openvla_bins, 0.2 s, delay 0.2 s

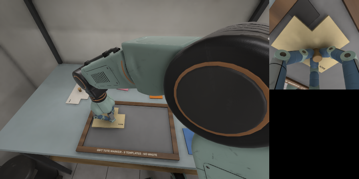R -118 131 561, 9 69 72, 97 -23 10, 7, tips 0 -8 141, 11 12 143, -8 5 142. Base. Camera 528, 0 -68 -73

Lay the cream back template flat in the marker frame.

127 130 129 128 128 128 0 128 128 128 128 128 128 128 128 128 128 128 128
